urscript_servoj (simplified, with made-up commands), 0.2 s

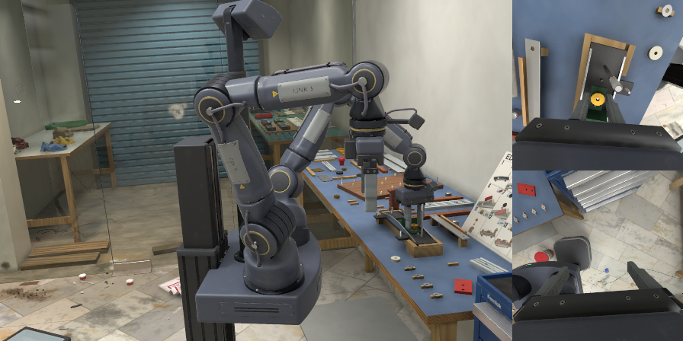R joints 21 -13 9 92 -18 96 -15, 289 -369 1213, 0 0 -100, 0 -100 0, 110. L joints -8 32 -12 101 -18 48 -58, 470 237 931, 0 0 -100, -92 -39 0, 31. Torso joints 533. Base. Camera 228 -1295 1499, -16 96 -24, 99 15 -6
right: servoj([0.3714, -0.2311, 0.1559, 1.6063, -0.3080, 1.6805, -0.2650])
right: rq_move(0)
left: servoj([-0.1373, 0.5589, -0.2150, 1.7572, -0.3168, 0.8394, -1.0064])
left: rq_move(184)
set_torso([0.533])
set_base([0.000, 0.000, 0.0000])

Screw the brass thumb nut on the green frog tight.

left: servoj([-0.2335, 0.5764, -0.3415, 1.7562, -0.2269, 0.8241, -0.6041])
left: rq_move(205)
